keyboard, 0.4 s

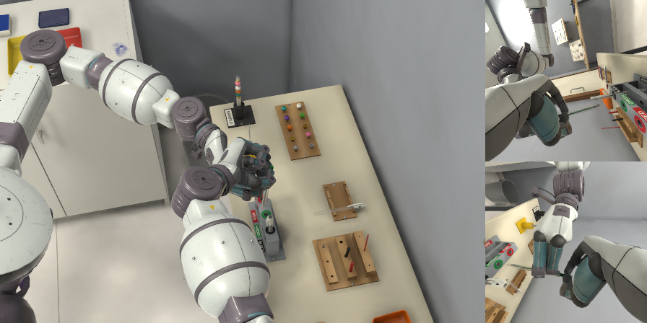R 28 1176 837, 82 55 16, -13 -9 99, 0, tips 25 47 134, 27 67 136, 9 56 79. L 15 1232 833, 94 22 -25, 18 27 95, 0, tips 24 -47 132, 28 -65 136, 9 -56 81. Base. Camera 2241, -3 81 59, 100 3 0

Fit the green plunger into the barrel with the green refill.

R> a8 f20 s2 i2 l5 L> a3 f22 i2 q1 l5
